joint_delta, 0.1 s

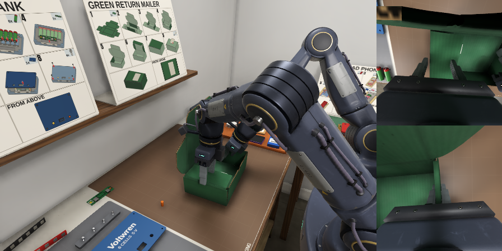R joints -13 39 2 114 -94 22 92, 517 -106 23, 51 5 -86, 8 -100 -1, 9. L joints 1 37 25 96 -39 63 48, 475 107 91, 2 1 -100, 8 -100 0, 57. Torso joints 450. Base. Camera 192 696 593, 46 -77 -45, -86 -52 0

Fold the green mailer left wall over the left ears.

R500515492501426502576499 L485490483536454433543492 T499 B500500500
